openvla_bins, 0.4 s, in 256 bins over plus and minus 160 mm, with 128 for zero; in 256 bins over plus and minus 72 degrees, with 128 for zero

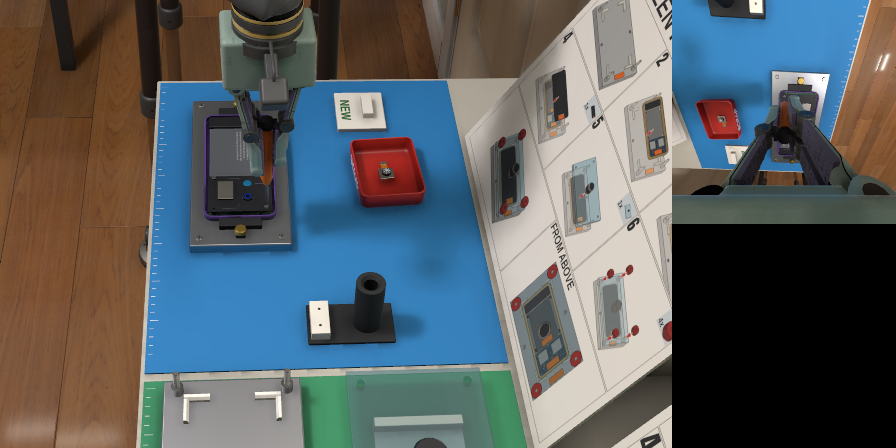R -67 -74 1098, -4 70 72, -99 5 -11, 9. Camera 851, 5 -69 -72

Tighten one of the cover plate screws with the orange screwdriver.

128 126 125 130 114 113 0
